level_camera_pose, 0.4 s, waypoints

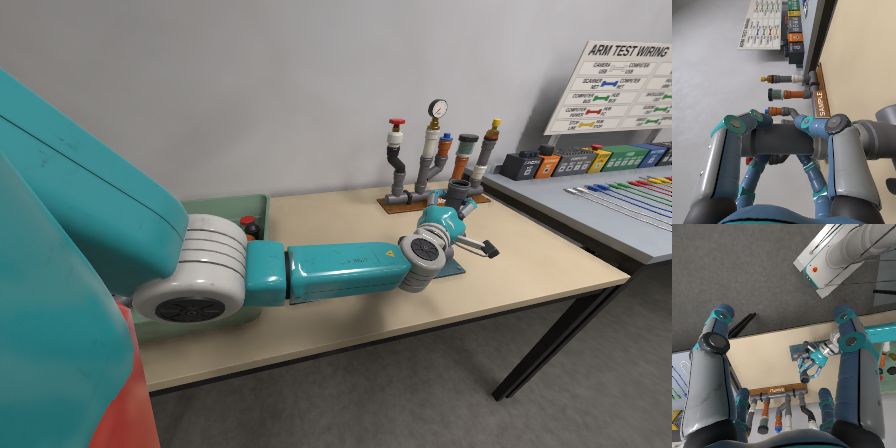R 352 -71 144, 0 100 0, -73 0 68, 126, tips 0 -73 123, 72 0 123, 0 72 123, -72 0 123. L 252 237 426, 61 -2 79, 56 72 -41, 40, tips 0 25 122, 25 0 122, 0 -28 122, -28 0 122. Base. Head 43 33. Camera 397, 0 55 84, 100 0 0
R588482286500600500427500568126t500500500i500500500m500500500r500500500 L563559357561498579556572459040t500500500i500500500m500500500r500500500 B500500500 E500500

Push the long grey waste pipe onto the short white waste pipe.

L563562356561499579556572458025t500478489i469500483m498532483r531500483
